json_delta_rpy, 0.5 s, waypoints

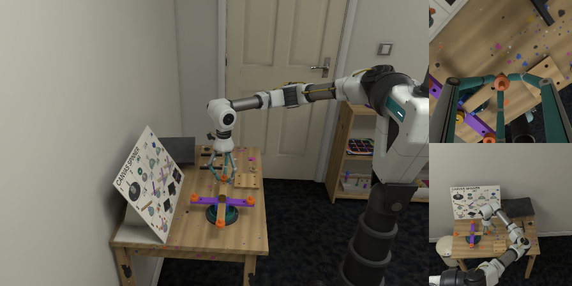R 554 -249 83, 0 0 -100, -94 -34 0, 31, tips 0 -19 199, 20 12 200, -21 12 200. Base. Camera 506 871 900, 7 -86 -50, -100 -7 0

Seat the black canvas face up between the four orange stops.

{"arm": {"position": {"x": 0.0, "y": 0.0, "z": -0.1}, "grip": 0.30, "thumb": {"thumb_x": 0.0, "thumb_y": -12.9, "thumb_z": 0.0}, "index": {"index_x": 8.4, "index_y": 4.5, "index_z": -0.2}, "middle": {"middle_x": -7.2, "middle_y": 4.4, "middle_z": -0.1}}, "base": {"forward": 0.0, "left": -0.1, "turn_left": 0.0}}
